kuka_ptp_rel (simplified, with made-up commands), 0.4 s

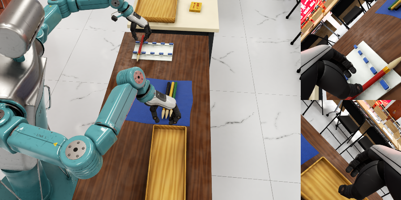R joints 113 37 -79 100 -117 89 -114, 633 -163 147, 0 0 -100, 100 -9 0, 31, tips 15 23 124, 21 70 125, 4 70 125. L joints 89 80 -63 93 86 -61 2, 584 467 77, 0 0 -100, -98 19 0, 27, tips 15 -26 124, 21 -68 126, 4 -68 125. Torso joints 130. Base. Camera 536 -952 991, 5 73 -69, 100 -8 -2

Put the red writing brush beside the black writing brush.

R: GRIP(31.6)
L: PTP_REL {A1 -3.29, A2 0.43, A3 -1.27, A4 0.66, A5 -0.85, A6 4.46, A7 0.44}
